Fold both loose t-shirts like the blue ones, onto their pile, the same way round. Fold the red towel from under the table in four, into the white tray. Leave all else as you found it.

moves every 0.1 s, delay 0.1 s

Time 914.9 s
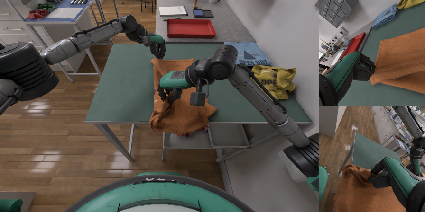C556 R511590319496600503410495544000t514542623i517558626m504555625r487548622l473550610e599580268 L502596391512599509421515441000t516450621i522441626m505449623r487450622l473448609e433544303 E500552

hold
R500499500500500501500
hold
R500500499
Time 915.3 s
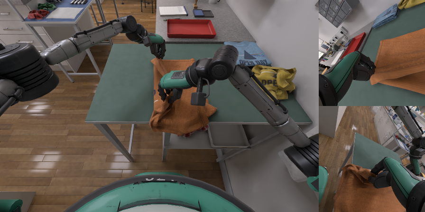C556 R512590320495600503410494544000t514542623i517558626m504555625r487548622l473550610e599580267 L502596391513599509421516441000t516450621i522441626m505449623r487450622l473448609e433544303 E500552

hold
R498500499 L499500500
R494501499500497500500 L497501500
R491502499500495500500 L495501500500501501500
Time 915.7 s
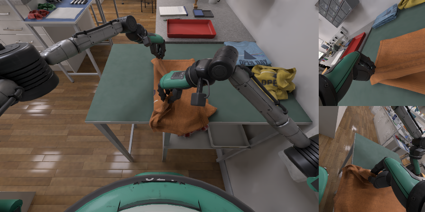C556 R510591319495600503409494542000t514542623i517558626m504555625r487548622l473550610e599580268 L502597391513599509421516441000t516450621i522441626m505449623r487450622l473448609e433544303 E500552

R490502499500494500500 L494501500
R490502499500494500500 L494501500
R490503499500495500500 L494501500
R490503499500495500500 L494501500
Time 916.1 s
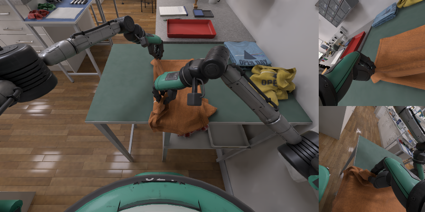C556 R507592319495600502406494535000t514542623i517558626m504555625r487548622l473550610e596581270 L500597391512599509420515441000t516450621i522441626m505449623r487450622l473448609e432545303 E500552

R490502499500494500500 L494501500499501500500
R491503499500494500500 L495502500
R494508499500494500500 L497504500500500500500
R496512498500493500500 L498506500
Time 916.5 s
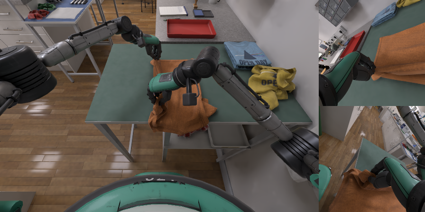C556 R502594319495600501403495525000t514542623i517558626m504555625r487548622l473550610e593581272 L497599391512599508420514442000t516450621i522441626m505449623r487450622l473448609e431545302 E500552

R497512498500493500500 L499507500
R498510499500494500500 L500507500
R499506500
hold
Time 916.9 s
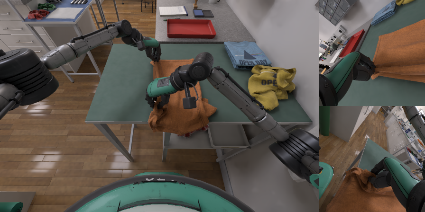C556 R502598318495600501402495517000t514542623i517558626m504555625r487548622l473550610e592582272 L497601391512599508420514442000t516450621i522441626m505449623r487450622l473448609e432547302 E500552

hold
R500499499
hold
hold
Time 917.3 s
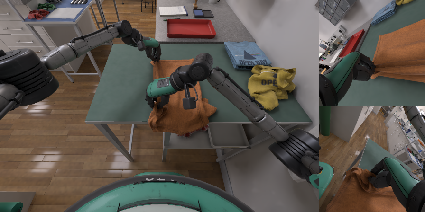C556 R501599318495600501402495517000t514542623i517558626m504555625r487548622l473550610e592582272 L497601391512599508420514442000t516450621i522441626m505449623r487450622l473448609e432547302 E500552

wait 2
R499499500 L499499500
R494495501500501500500 L496498500
R489491501500503500500 L493496500500501501500
R487489501500503500500 L492495500
R487489501500503500500 L493495500499501501500e497494501
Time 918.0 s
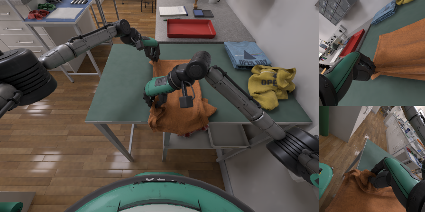C556 R499597318495600501402495520000t514542623i517558626m504555625r487548622l473550610e590582273 L495600392511599508420514442000t516450621i522441626m505449623r487450622l473448609e431546302 E500552

R487489501500503500500 L493495500
R487490500500503500500 L493495500
R485494500500503500500 L492497500499501501500
R483500500500503499500 L491501499499502501500
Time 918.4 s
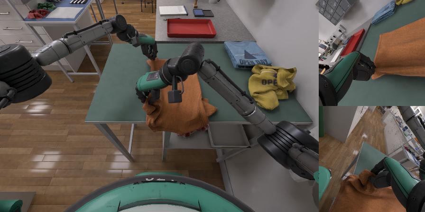C556 R492591319495600501403495524000t514542623i517558626m504555625r487548622l473550610e584582278 L491598391510599507419512443000t516450621i522441626m505449623r487450622l473448609e429544302 E500552

R483503500500503499500 L491502500499502501500
R483503500500503500500 L491502500499501501500
R483502500500503500500 L492502499499501501500
R484503500500503499500 L491502499499502501500
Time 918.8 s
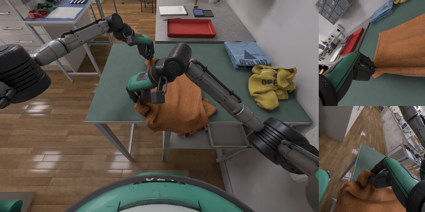C556 R486592319496600501404496528000t514542623i517558626m504555625r487548622l473550610e579582280 L488599391509599506417511445000t516450621i522441626m505449623r487450622l473448609e428544302 E500552

R485506499 L492503500
R487509499500501499500 L493504500500501501500
R489510500 L494504500
R489510500500500499500 L494504500500501501500
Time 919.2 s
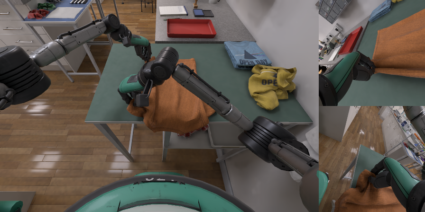C556 R479596319498600500405498531000t514542623i517558626m504555625r487548622l473550610e573583281 L484600391507600505416509446000t516450621i522441626m505449623r487450622l473448609e428545301 E500552

R489510500500500498500 L493504500499501501500
R489509499 L494504500
R493506499 L496502500
R498502500500500500500
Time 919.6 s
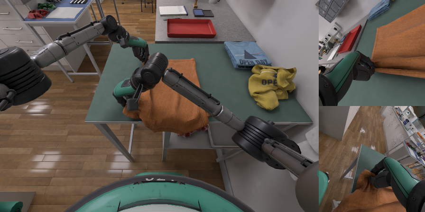C556 R474600319500600500405500531000t514542623i517558626m504555625r487548622l473550610e569583282 L481602391507600504415508447000t515450621i522441626m505449623r487450622l473448609e428546301 E500552

hold
hold
R500500499
hold
R500500499
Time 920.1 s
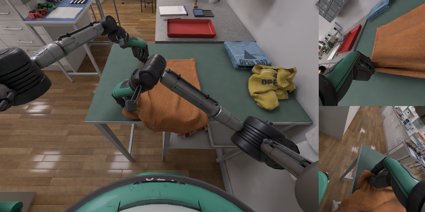C556 R474600319500600500405500531000t514542623i517558626m504555625r487548622l473550610e569583282 L481602391507600504415508447000t516450621i522441626m505449623r487450622l473448609e428546301 E500552

hold
R500500499
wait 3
R499495500 L498496499
R497491500 L496492499
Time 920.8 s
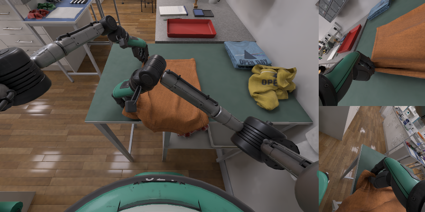C556 R474600318500600500405500531000t514542623i517558626m504555625r487548622l473550610e569583281 L481602391507600504415507447000t516450621i522441626m505449623r487450622l473448609e428546301 E500552

R496489499 L495490500
R496489499 L495491500
R499489500 L498492500499500502500
R502490500 L501492501498500504500
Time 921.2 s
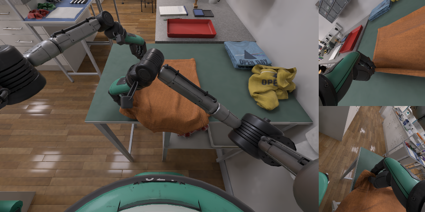C556 R473596318500600500405500531000t514542623i517558626m504555625r487548622l473550610e567582283 L479598391506600504416507447000t516450621i522441626m505449623r487450622l473448609e426544301 E500552

R504491500 L503492501498500504500
R504492500 L502494500498500504500
R504497500 L503498500
R504503500 L504504500499500501500
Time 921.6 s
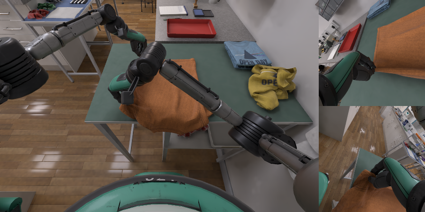C556 R474592318500600500405499531000t514542623i517558626m504555625r487548622l473550610e567581284 L480596391500600501415501447000t516450621i522441626m505449623r487450622l473448609e429542303 E500552

R504507500 L504507499
R505507500 L505507499
R506507499 L506507500
R506507499 L506507500
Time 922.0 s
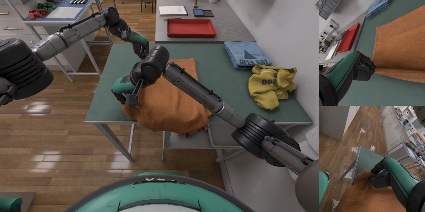C556 R476595318500600500405500531000t514542623i517558626m504555625r487548622l473550610e570582283 L482599391500600500415500447000t516450621i522441626m505449623r487450622l473448609e431542303 E500552

R506508500 L506507500
R505508500 L506507500
L504504500
hold
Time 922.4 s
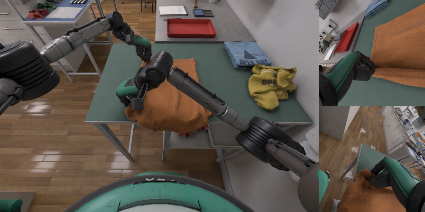C556 R478598318500600500405500531000t514542623i517558626m504555625r487548622l473550610e572583281 L484602391500600500415500447000t516450621i522441626m505449623r487450622l473448609e434544303 E500552

hold
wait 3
R501499501
hold
R500500500
